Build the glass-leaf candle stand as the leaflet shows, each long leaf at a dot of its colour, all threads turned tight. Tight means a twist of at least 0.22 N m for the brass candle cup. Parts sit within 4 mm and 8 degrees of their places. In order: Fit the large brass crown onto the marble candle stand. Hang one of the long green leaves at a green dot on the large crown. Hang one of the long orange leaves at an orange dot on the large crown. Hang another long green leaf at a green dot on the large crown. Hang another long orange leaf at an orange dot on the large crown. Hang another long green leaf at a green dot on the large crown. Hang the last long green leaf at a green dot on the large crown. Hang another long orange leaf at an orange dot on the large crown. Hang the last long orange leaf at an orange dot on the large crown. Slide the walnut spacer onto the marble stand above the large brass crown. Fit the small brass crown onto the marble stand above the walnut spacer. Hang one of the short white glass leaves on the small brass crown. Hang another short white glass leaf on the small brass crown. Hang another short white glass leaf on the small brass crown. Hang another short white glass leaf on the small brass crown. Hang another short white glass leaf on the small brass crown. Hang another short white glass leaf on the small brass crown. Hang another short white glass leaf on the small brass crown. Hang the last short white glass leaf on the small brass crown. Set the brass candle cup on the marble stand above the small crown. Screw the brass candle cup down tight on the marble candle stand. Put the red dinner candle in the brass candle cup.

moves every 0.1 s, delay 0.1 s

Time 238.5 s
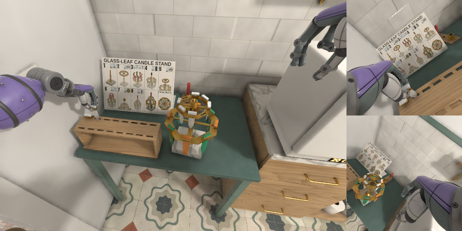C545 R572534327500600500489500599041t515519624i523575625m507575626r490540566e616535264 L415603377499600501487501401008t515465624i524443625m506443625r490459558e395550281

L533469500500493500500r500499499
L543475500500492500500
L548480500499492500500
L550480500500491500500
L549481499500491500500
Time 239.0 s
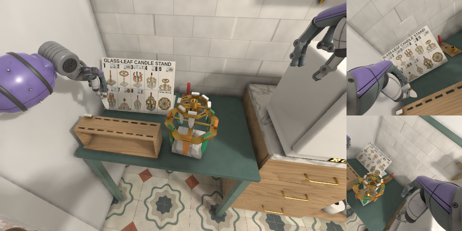C545 R572535327500600500489500599041t515519624i523575625m507575626r490540566e616535264 L436589377499600500501500400008t515465624i524443625m506443625r490458556e401548288

L550480499500492500500
L550481500500492500500
L550481500500491500500e534496525
L550481500500491500500e537493525
L550480500500491500500e540492524
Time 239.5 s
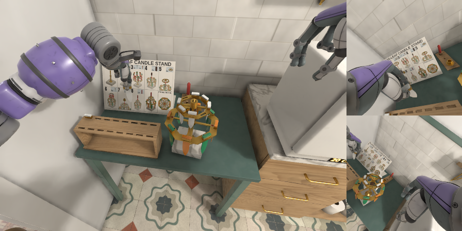C545 R572535327500600500489500599041t515519624i523575625m507575626r490540566e616535264 L463578377499600501518501402008t515465624i524443625m506443625r490458556e418548302

L549482499499491500500r500499499e542492522
L551480499500491500500
L550482499500491500500
L550485499500491500500
L550490499500491500500
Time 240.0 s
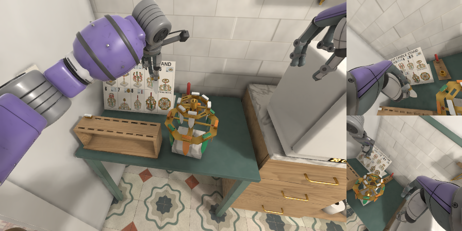C545 R572534327500600500489500599041t515519624i523575625m507575626r490540566e616535264 L490568377500600500535500406008t515465624i524443625m506443625r490457555e443542312

L548494500500492500500
L542500500500493500500
L532507499501494500500
L519511500501496500500
L510513500500498500500e510501498
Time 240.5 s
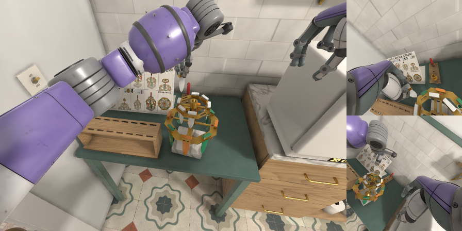C545 R572535327500600500489500599041t515519624i523575625m507575626r490540566e616535264 L513569377500600500548500412008t515465624i524443625m506443625r490457555e465540313

L504510500500499500500
L501505500
L500503500
hold
hold
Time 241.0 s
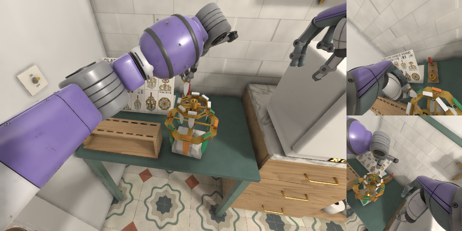C545 R572535327500600500489500599041t515519624i523575625m507575626r490540566e616535264 L514572377499600500549500413008t515465624i524443625m506443625r490457555e466540312

hold
L500500500501498500500
L499501500501496499500
L499502500501494499500
L499503500501493499500
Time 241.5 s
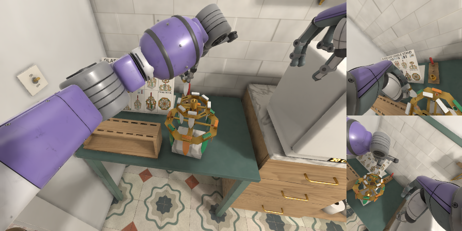C545 R572535327500600500489500599041t515519624i523575625m507575626r490540566e616535264 L514572377500600501553501415008t515465624i524443625m506443625r490457555e467541312

L500504499501495500500t500487496i498507497m500506498
L499504499501497500500
L499505500
L500506501
L500505500
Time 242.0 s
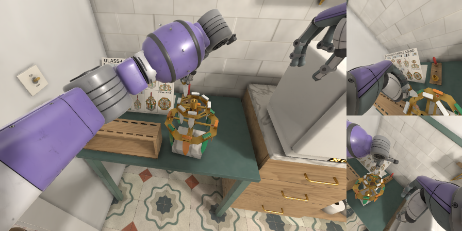C545 R572535327500600500489500599041t515519624i523575625m507575626r490540566e616535264 L514575377501600503558502418008t514465624i523443625m506443626r490457555e467542312

L500503500
L500501500
hold
hold
L500502500500499500500
L500506500
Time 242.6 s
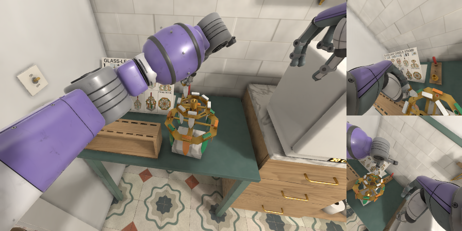C545 R572535327500600500489500599041t515519624i523575625m507575626r490540566e616535264 L514576377501600503558502419008t514465624i523443625m506443626r490457555e468543312

L500513500500498501500
L500519499
L500524499499499501500
L499526500
L499523500
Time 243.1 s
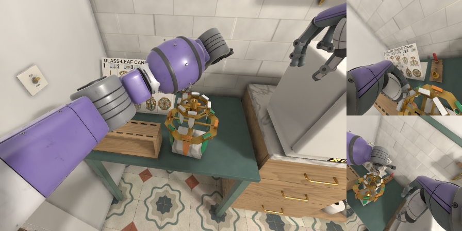C545 R572535327500600500489500599041t515519624i523575625m507575626r490540566e616535264 L513587377499600502560502420008t514465624i523443625m506443626r490457555e469548310

L499516499
L499509499
L499504500
L499502500t502487496i499506498m500507497
hold
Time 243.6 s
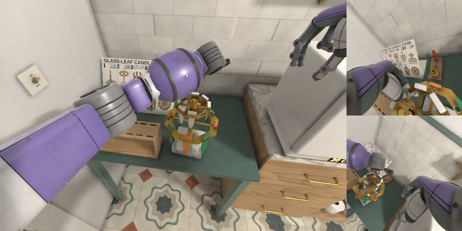C545 R572535327500600500489500599041t515519624i523575625m507575626r490540566e616535264 L513591377499600502560502420008t515465624i523443625m506443626r490457555e469550309

hold
hold
Lt500493498i499503499m499503498
L500501500t499500500i500501500m499500500
Lt500501500i500499500m500499500
Lt500502500i500498500m501498500
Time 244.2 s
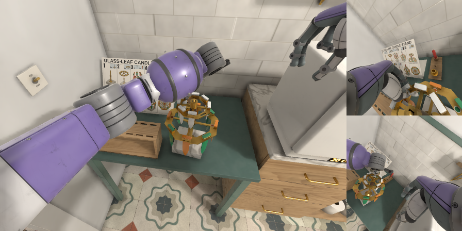C545 R572535327500600500489500599041t515519624i523575625m507575626r490540566e616535264 L513592377499600502560502420010t515467624i524442625m506442626r490457555e469550309

Lt500502500i500498500m501498500
Lt500502500i500497500m500497500
L500495500t500507500i500493500m500491500r500502504
L500490500t500506500i500493500r500501505
L498482500t500504500m500495500r500501506e496490504
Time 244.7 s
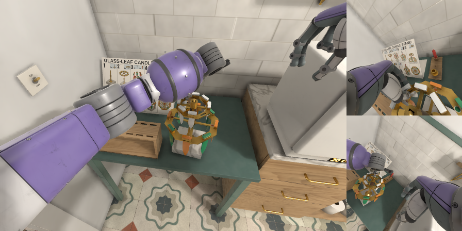C545 R572535327500600500489500599041t515519624i523575625m507575626r490540566e616535264 L513590377499600502560502420022t515472624i524436625m507435626r490458558e468550310

L495476500m499499500r500501506e492487505
L486474500500502501500i500499500r500501505
L475475500500504502500
L464479501499505502500
L456483502499506501500r500500501
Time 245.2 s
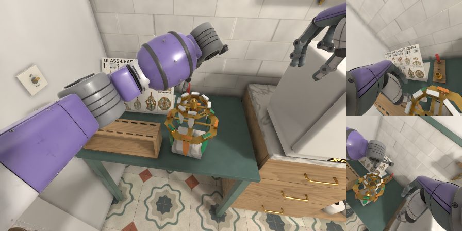C545 R572535327500600500489500599041t515519624i523575625m507575626r490540566e616535264 L505578377498600502557503418027t515474624i524433625m506432626r490459565e457545312

L451484502499506502500
L450486501499506502500e454494496
L451486501499507502500
L450485501499507502500
L450486501498506502500
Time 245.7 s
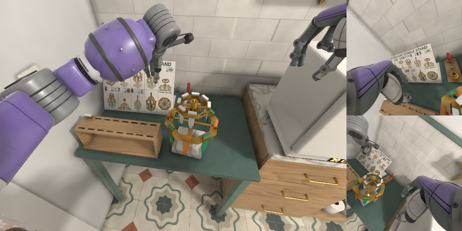C545 R572535327500600500489500599041t515519624i523575625m507575626r490540566e616535264 L475569377494600501545504411027t515474624i524432625m506432626r490459566e432543309

L450486501499506502500
L450485502499507503500
L450485501499507502500e465489485
L450485501499507502500
L449485501499506502500
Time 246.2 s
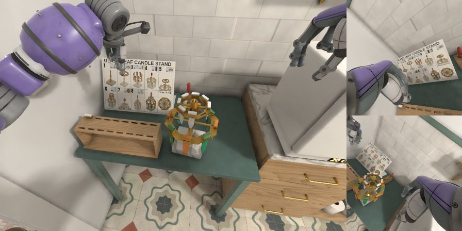C545 R572535327500600500489500599041t515519624i523575625m507575626r490540566e616535264 L450561378490600500534504406027t515474624i524432625m506432626r490459566e412538301

L450485502499506502500
L450485502499507502500
L449485501500507502500
L450486500500506502500
L452490501499506502500
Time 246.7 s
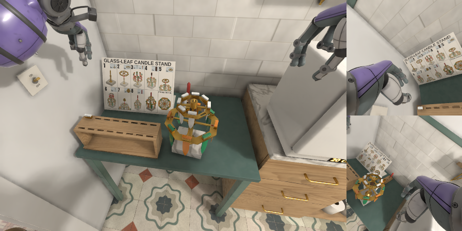C545 R572535327500600500489500599041t515519624i523575625m507575626r490540566e616535264 L422553378486599501521504402027t515474624i524432625m506432626r490459566e400534292

L458495501499507502500e486492487
L466507501499507503500
L477520500500506503500
L488536500500506502500
L496546500500507502500
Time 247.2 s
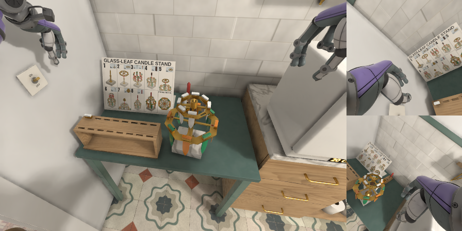C545 R572534327500600500489500599041t515519624i523575625m507575626r490540566e616535264 L404557378482598501509503400027t515474624i524432625m506432626r490459566e394535285

L499551500499507502500
L500553500499506502500
L500551500500506502500
L500551500500507502500
L500551500499507502500
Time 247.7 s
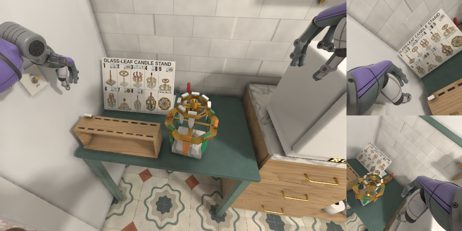C545 R572534327500600500489500599041t515519624i523575625m507575626r490540566e616535264 L403585378478598502496501400027t515474624i524432625m506432626r490459566e393544281

L501551500499506502500e504513499
L501547500500505501500
L500545500500504501500
L500539500
L500533500
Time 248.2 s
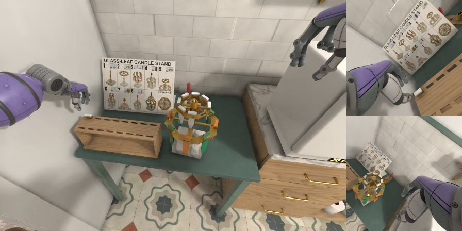C545 R572535327500600500489500599041t515519624i523575625m507575626r490540566e616535264 L403611379476597503486500401027t515474624i524432625m506432626r490459566e396552282

L500526500
L500519499
L500511500
L500506500
hold
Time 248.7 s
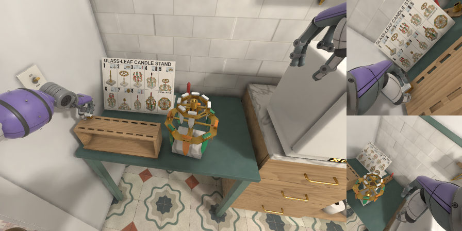C545 R572535327500600500489500599041t515519624i523575625m507575626r490540566e616535264 L403622379476597503486500401027t515474624i524432625m506432626r490459566e399556282

hold
hold
L500501501500501500500t500495500i500504500m500505500
L499502502m500506500
Lt500495500i500505500m500506500
Lt500496500i500505500m500506499
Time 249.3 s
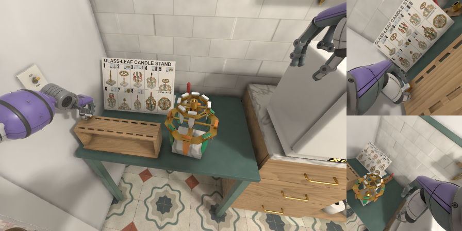C545 R572535327500600500489500599041t515519624i523575625m507575626r490540566e616535264 L403623379476597504486500401018t515470624i524437625m506438626r490459566e399556283

Lt500496500i500505500m500506499
Lt500496500i500499500m500505500
Lt500495500i500499499m500505500
Lt500496499i499504499m500501499
Lt501491497i499507499m500503498r500500498
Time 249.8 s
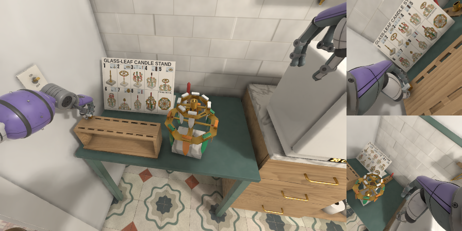C545 R572535327500600500489500599041t515519624i523575625m507575626r490540566e616535264 L403623379476597504486500401011t515466625i524437625m506443626r490459566e399556283

Lt501487495i499509498m500506496r500500497
Lr500500497
L500499500t501487496i499507498m499508497r500500497
L500496500r500500497
L500491500r500500497
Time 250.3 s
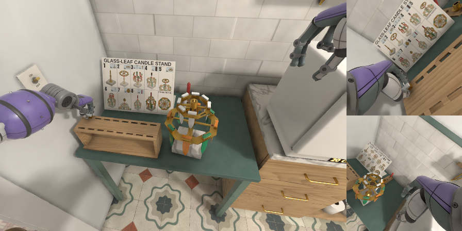C545 R572535327500600500489500599041t515519624i523575625m507575626r490540566e616535264 L403623379476597504486500401008t516465624i524441625m506443625r490459562e399556282

L500481500
L500471500r500499497
L501461500500501500500
L502456500500502500500
L508461498499505500500r500499498e492482498
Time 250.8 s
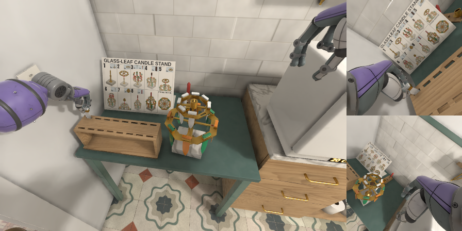C545 R572535327500600500489500599041t515519624i523575625m507575626r490540566e616535264 L403607379476597504485500401008t516465624i523442625m506443625r490458558e395549281

L515468496499509500500
L522476495500513500500
L528483493500516500500
L530487492500518500500
L532488493500519499500
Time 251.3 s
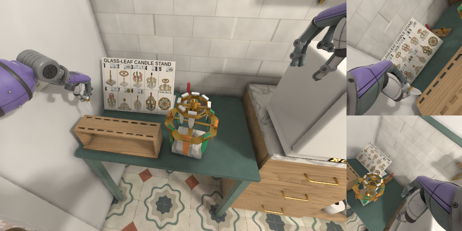C545 R572535327500600500489500599041t515519624i523575625m507575626r490540566e616535264 L414593376477597509463500407008t516465624i523442625m506443625r490458556e392544279

L533489493499519499500
L533489492499518500500
L532489492500518500500
L532489492500519500500
L532489492500519499500
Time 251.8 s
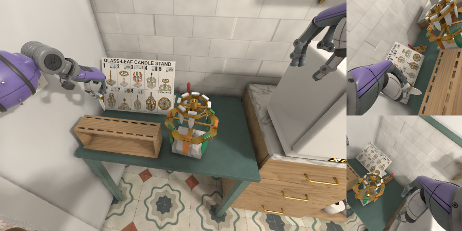C545 R572535327500600500489500599041t515519624i523575625m507575626r490540566e616535264 L432587372481597517433500426008t516465624i523442625m506443625r490458556e393544281

L533488492499519499500
L533488493499519500500t500487496r500499500
L532489493500518500500
L531489492500518500500e510497512
L531489492499518500500
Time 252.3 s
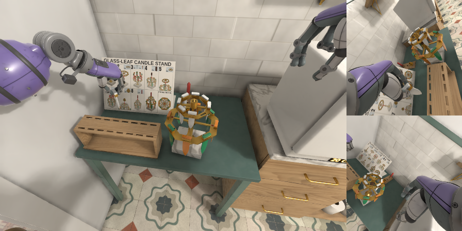C545 R572535327500600500489500599041t515519624i523575625m507575626r490540566e616535264 L451581368489597522411500454008t515465624i523442625m506443625r490457556e398544287

L531489493499518500500
L532489493500519500500
L532488493500519499500
L532488493500518499500
L533489492500519500500
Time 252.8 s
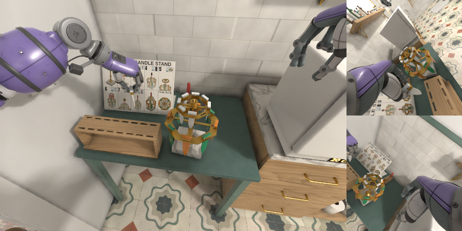C545 R572535327500600500489500599041t515519624i523575625m507575626r490540566e616535264 L469575365497597524401500488008t515465624i523442625m506443625r490457556e407544295

L533489492499519500500
L532489493499518500500
L532488493500519500500
L532489493500519500500
L533490493500518500500e527491516
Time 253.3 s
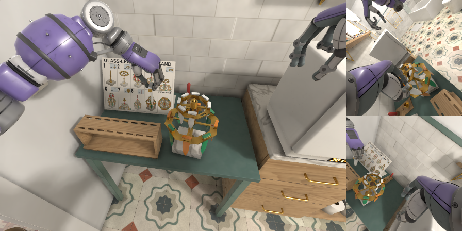C545 R572535327500600500489500599041t515519624i523575625m507575626r490540566e616535264 L487568361506597524403500525008t515465624i523442625m506443625r490457556e420542305

L532492493500518500500
L533494493500519500500
L534497493500518500500
L534499493500518500500
L533500493500518500500
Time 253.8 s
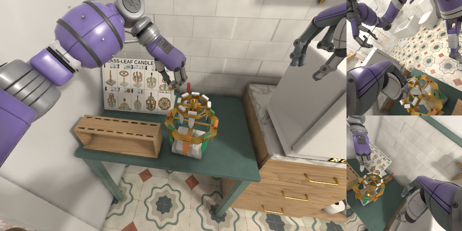C545 R572534327500600500489500599041t515519624i523575625m507575626r490540566e616535264 L505565357514597520417500556008t515465624i523442625m506443625r490457556e438539312

L533500493500518500500
L533500494500518500500
L532501495500518500500
L527504497501515500500
L521507498501513501500
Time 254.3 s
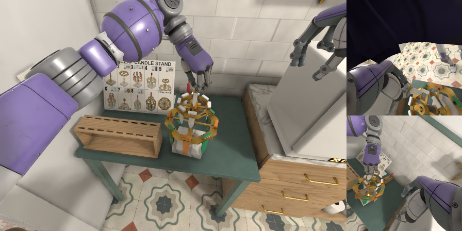C545 R572535327500600500489500599041t515519624i523575625m507575626r490540566e616535264 L523565353520597514441501581008t515465624i523442625m506443625r490457556e460534314

L513510499500510501500
L507511499500506500500
L503509500
L500505500
hold
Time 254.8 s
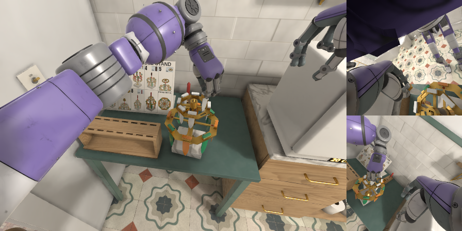C545 R572535327500600500489500599041t515519624i523575625m507575626r490540566e616535264 L529570353521597512452500588008t515465624i523442625m506443625r490457556e468533313

L500501500
hold
hold
L500501501
L500502501499499500500
L501503501499497499500
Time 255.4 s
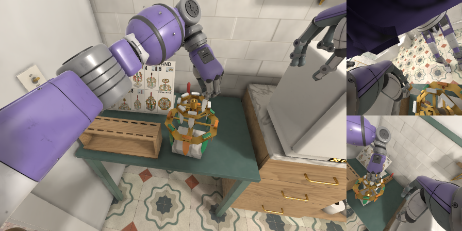C545 R572535327500600500489500599041t515519624i523575625m507575626r490540566e616535264 L529571353521597512452500588008t515465624i523442625m506443625r490457556e469533313

L502503501499497499500
L501504501499498499500
L500504501
L500505500500499500500
L500505500
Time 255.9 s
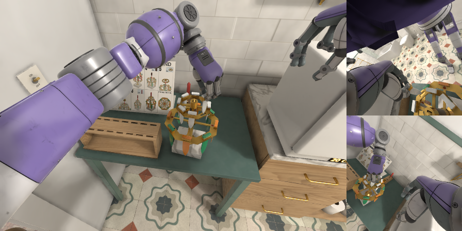C545 R572535327500600500489500599041t515519624i523575625m507575626r490540566e616535264 L529573353522597511448502586008t515465624i523442625m506443625r490457556e468535313

L500505500
L500503500
L500502500
hold
hold
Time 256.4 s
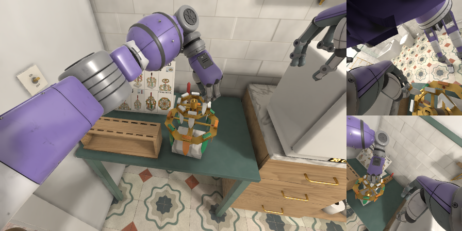C545 R572535327500600500489500599041t515519624i523575625m507575626r490540566e616535264 L529575353522597511448502585008t515465624i523442625m506443625r490457556e468536313

hold
L500502500
L500506500500501500500
L500513500
L501519500
L501524500
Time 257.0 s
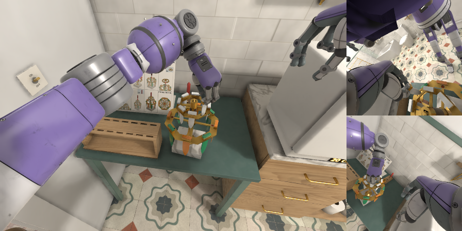C545 R572535327500600500489500599041t515519624i523575625m507575626r490540566e616535264 L529580354522597511449502586008t515465624i523442625m506443625r490457556e469539312

L501526500
L501522501
L501515500
L501509500
L500505501t500490497i499505498m500506497
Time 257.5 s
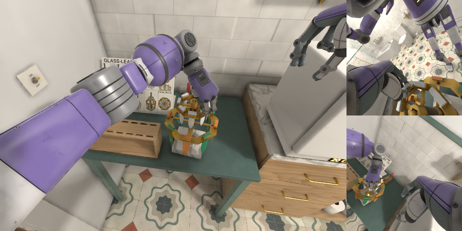C545 R572535327500600500489500599041t515519624i523575625m507575626r490540566e616535264 L530590354522597511449502586008t515465624i523442625m506443625r490457556e471543311

L500502501t500497499i500502499m500502499
Lt500501500i500499500m500499500
Lt500501500i500498500
Lt500501500i500498500m500498500
Lt500502500i500497500m500498500
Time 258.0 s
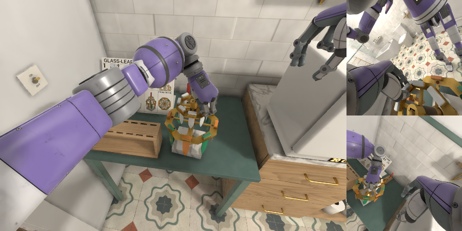C545 R572535327500600500489500599041t515519624i523575625m507575626r490540566e616535264 L530591354522597511449502586011t515467625i523440625m506442626r490457556e471543311

Lt500506500i500495500m500493500r500501501
Lt500507500i500493500m500491500r500501505
Lr500501505
Lr500501505
Lr500501505
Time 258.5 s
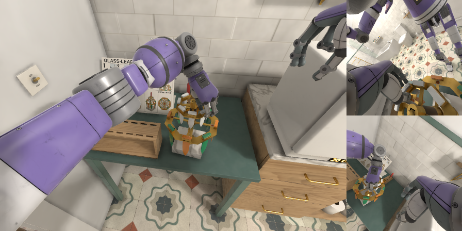C545 R572535327500600500489500599041t515519624i523575625m507575626r490540566e616535264 L530591354522597511449502586027t515474625i524433625m506432626r490458561e471543311

Lr500501504
Lr500501503
hold
hold
L500495500
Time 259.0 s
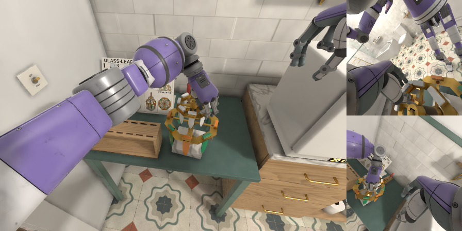C545 R572535327500600500489500599041t515519624i523575625m507575626r490540566e616535264 L530591354522597511449502586028t515474625i524432625m506432626r490460566e471543311

L500490500
L499483500e495490503
L497478500500498500500
L493479501499494500500
L489484501498491500500
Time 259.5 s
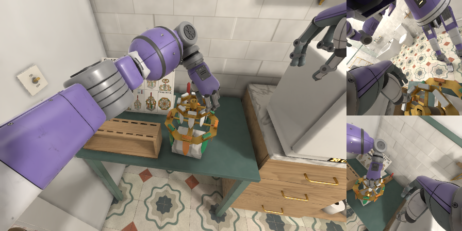C545 R572535327500600500489500599041t515519624i523575625m507575626r490540566e616535264 L528582354521597512445502584028t515474625i524432625m506432626r490460566e466540312

L485490501498487500500
L481496501498484500500
L479500501497482500500
L478500502497481500500
L479500502497482499500
